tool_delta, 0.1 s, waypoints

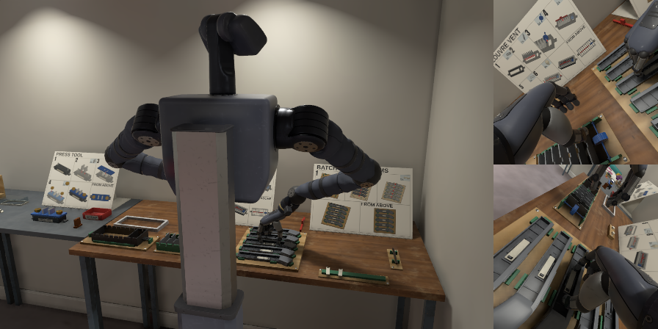R 80 674 1378, 0 100 0, -97 0 26, 35, tips 15 12 125, 15 82 125, 6 43 71, -9 41 63, -21 39 57. L -129 581 1384, 0 100 0, -29 0 -96, 44, tips 15 -18 124, 21 -76 125, 4 -76 125, -13 -77 122, -28 -79 109. Base. Camera 705, 0 25 97, 100 2 0

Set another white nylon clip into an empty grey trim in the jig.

R501498485499500499501t500500500i500500500m500500502r500500501l500500501 L500500500500500501501t500500500i500500500m500500500r500499500l500500500 B500500500
